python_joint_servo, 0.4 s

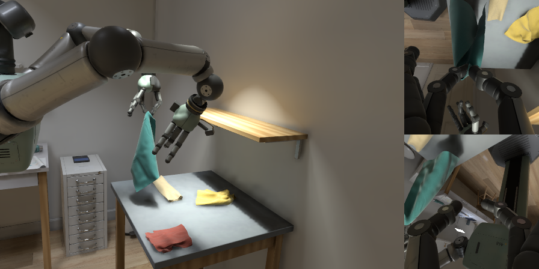R joints 128 38 -122 85 -70 66 -100, 521 -170 329, -30 54 -79, -53 -78 -33, 27, tips 0 -23 145, 23 102 129, 0 22 146, -23 102 129. L joints 144 27 -125 98 -55 51 -10, 525 89 377, 1 -28 -96, 100 2 0, 0, tips 0 4 143, 23 -78 145, 0 -7 149, -23 -87 141. Torso joints 702. Base. Camera 227 -1034 560, 42 88 -22, 91 -41 7
right.servo_j([2.230, 0.671, -2.128, 1.490, -1.230, 1.149, -1.742])
right.gripper.move(0.027)
right.move_thumb(0.000, -0.023, 0.145)
right.move_index(0.023, 0.102, 0.129)
right.move_middle(0.000, 0.022, 0.146)
right.move_ring(-0.023, 0.102, 0.129)
left.servo_j([2.521, 0.470, -2.177, 1.717, -0.964, 0.885, -0.183])
left.gripper.move(0.000)
left.move_thumb(0.000, 0.004, 0.143)
left.move_index(0.023, -0.078, 0.145)
left.move_middle(0.000, -0.007, 0.149)
left.move_ring(-0.023, -0.087, 0.141)
torso.move(0.702)
base.move(0.000, 0.000, 0.000)

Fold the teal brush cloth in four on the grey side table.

right.servo_j([2.081, 0.811, -1.979, 1.562, -1.165, 1.036, -1.462])
right.move_thumb(0.000, -0.024, 0.145)
right.move_middle(0.000, 0.022, 0.147)
left.servo_j([2.528, 0.431, -2.182, 1.703, -0.979, 0.894, -0.189])
left.move_thumb(0.000, -0.018, 0.130)
left.move_middle(0.000, 0.035, 0.118)
left.move_ring(-0.023, -0.090, 0.140)
